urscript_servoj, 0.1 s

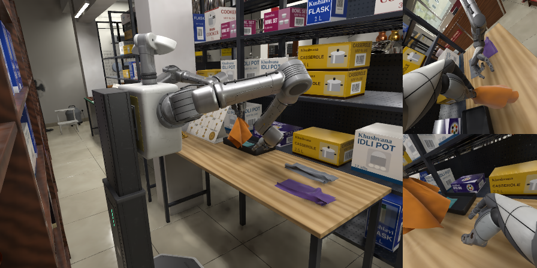R joints 95 53 -122 115 145 22 18, 607 -60 122, -13 76 -64, 99 17 0, 28, tips 14 20 134, 17 81 136, 6 47 80, -11 43 71. L joints 89 63 -82 124 80 -44 8, 598 71 278, 21 5 -98, -26 97 0, 0, tips 17 -43 136, 18 -58 136, 7 -49 68, -11 -47 61. Torso joints 733. Base. Camera -340 -1016 597, 51 82 -28, 84 -54 -6
servoj([1.6625, 0.9171, -2.1246, 1.9996, 2.5228, 0.3913, 0.3142]) # right
rq_move(187) # right
set_thumb([0.014, 0.020, 0.134]) # right
set_index([0.017, 0.081, 0.136]) # right
set_middle([0.006, 0.047, 0.080]) # right
set_ring([-0.011, 0.043, 0.071]) # right
servoj([1.5615, 1.0981, -1.4274, 2.1682, 1.3932, -0.7655, 0.1421]) # left
rq_move(255) # left
set_thumb([0.017, -0.043, 0.136]) # left
set_index([0.018, -0.058, 0.136]) # left
set_middle([0.007, -0.049, 0.068]) # left
set_ring([-0.011, -0.047, 0.061]) # left
set_torso([0.733])
set_base([0.000, 0.000, 0.0000])

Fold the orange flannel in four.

set_index([0.016, 0.081, 0.136]) # right
set_middle([0.007, 0.047, 0.080]) # right
set_ring([-0.011, 0.044, 0.071]) # right
set_thumb([0.019, -0.056, 0.132]) # left
set_index([0.019, -0.049, 0.132]) # left
set_middle([0.007, -0.048, 0.068]) # left
set_ring([-0.011, -0.046, 0.061]) # left
